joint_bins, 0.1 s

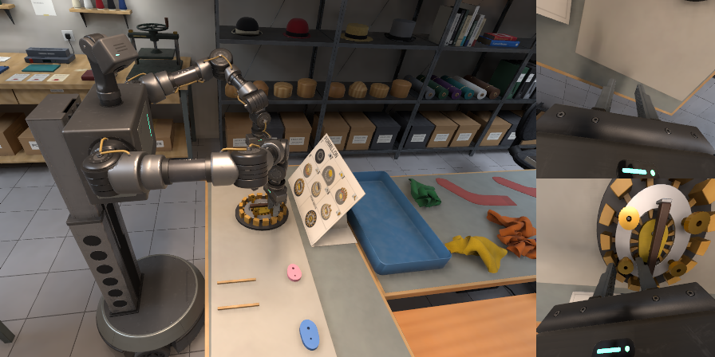R joints 95 12 -111 78 -72 9 142, 581 -127 73, 0 0 -100, -25 97 0, 35. L joints 108 18 -123 90 -62 17 -98, 569 180 126, 0 0 -100, -99 -17 0, 35. Torso joints 736. Base. Camera 328 -964 904, 20 77 -61, 98 -20 7

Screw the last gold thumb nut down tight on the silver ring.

131 129 130 130 126 130 129 81 128 128 128 128 128 128 128 82 128 128 128 128
